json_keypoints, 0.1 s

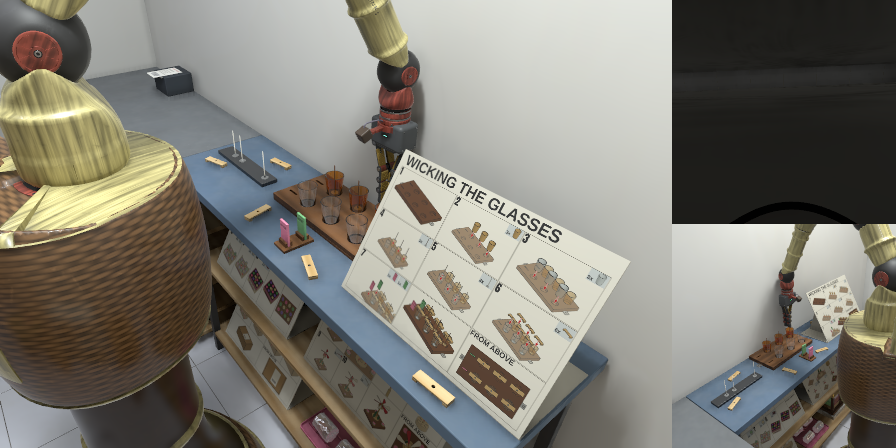R 556 -268 103, 0 0 -100, -27 -96 0, 1. Camera -273 -730 666, 66 49 -57, 60 -80 1
{"arm": {"points": [556.3, -267.2, 222.8, 559.2, -257.5, 102.7, 553.5, -277.8, 102.8]}}

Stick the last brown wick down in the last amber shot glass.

{"arm": {"points": [555.6, -267.4, 219.9, 558.3, -258.3, 99.9, 552.9, -277.6, 100.0]}}
